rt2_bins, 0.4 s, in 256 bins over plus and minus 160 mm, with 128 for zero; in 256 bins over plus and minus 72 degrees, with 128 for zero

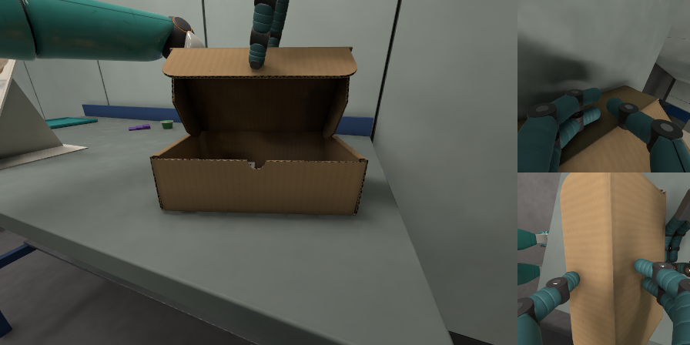R 495 24 183, -9 21 -97, 100 2 -9, 64, tips 0 -35 145, 12 40 147, -12 51 147. L 619 23 60, -8 -69 -72, 8 -73 68, 6, tips 0 12 145, 12 -11 146, -12 -11 147. Base. Head 4 22. Camera 196 6 154, 92 6 -38, 6 -100 0

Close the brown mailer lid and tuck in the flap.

0 124 129 117 126 103 124 154 128 132 127 128 124 128 128 124 128 128 128 128 128 128 128 243 128 128 128 128 128 128 128 128 128 128 128 128 128 128
